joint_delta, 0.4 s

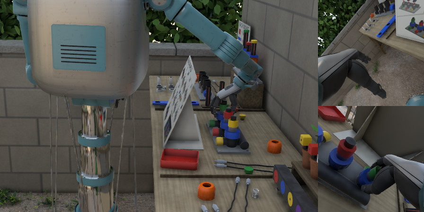R joints 6 54 -12 56 93 -86 -126, 266 -496 69, 1 0 -100, -10 99 0, 50, tips 15 16 124, 21 82 125, 4 81 125. L joints 6 4 -65 102 -28 -84 65, 282 -35 94, 0 0 -100, -100 0 0, 96, tips 15 12 123, 21 -106 124, 4 -106 125. Torso joints 519. Base. Camera -1522 -420 670, 95 11 -31, 12 -99 2

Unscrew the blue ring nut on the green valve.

R659475307489313355167486t501521496i500484498m501491499 L499500499501499500500500 B500500500
